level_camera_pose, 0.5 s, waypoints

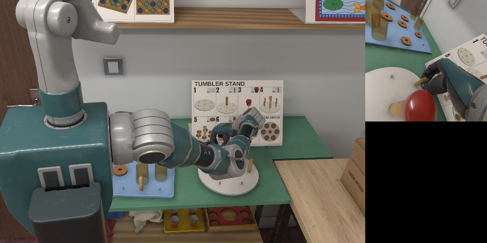R 181 882 1113, -8 100 4, -78 -9 62, 3, tips 15 37 124, 23 59 126, 6 51 125, -10 43 56, -22 42 51. Base. Camera 1867, 2 56 83, 100 -4 0
R545721528492600504422491562003t500500500i500500500m500500500r500500500l500500500 B500500500

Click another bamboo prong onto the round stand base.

R545724528492600504422491562000t501511496i498489496l501499501
